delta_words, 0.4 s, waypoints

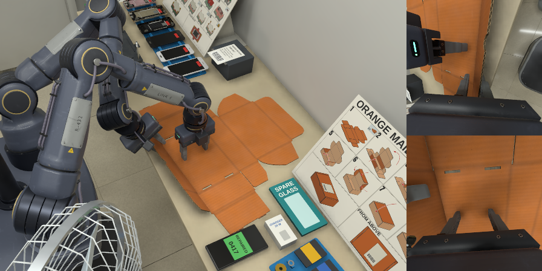R 3 962 763, 0 100 0, 83 0 55, 65. L -109 939 769, 43 86 29, -72 52 -47, 23. Base. Camera 977, 2 76 65, 100 -3 0

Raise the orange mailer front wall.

R left 2 down 6 near 2 tipaway 0 open 1 L left 2 down 2 near 2 tipright 1 close 23 B500500500
